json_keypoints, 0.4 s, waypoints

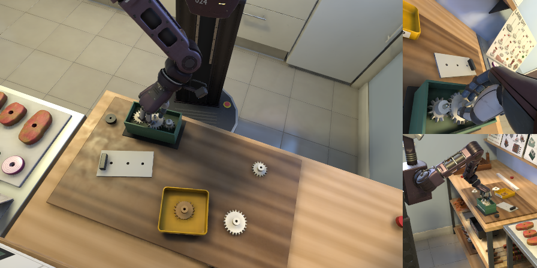R 465 -118 82, -2 -7 -100, 69 -73 3, 17, tips 13 23 105, 20 50 104, 6 54 106, -8 36 47, -18 35 43. Base. Camera 818 -13 665, -48 4 -88, -8 99 9
{"arm": {"points": [467.7, -109.8, 201.9, 452.5, -104.3, 81.5, 477.8, -131.2, 82.8], "thumb": [13.1, 22.5, 104.7], "index": [20.3, 50.1, 104.5], "middle": [5.8, 54.1, 105.9], "ring": [-8.1, 36.0, 46.8], "little": [-18.3, 35.0, 43.1]}, "base": [0.0, 0.0, 0.000]}

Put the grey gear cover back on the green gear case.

{"arm": {"points": [486.4, -130.9, 235.6, 468.2, -117.2, 115.7, 495.4, -152.9, 115.9], "thumb": [13.1, 20.4, 104.6], "index": [20.8, 58.1, 105.0], "middle": [5.8, 58.2, 105.6], "ring": [-8.1, 33.8, 53.3], "little": [-18.3, 33.5, 47.7]}, "base": [0.5, -0.4, 0.000]}
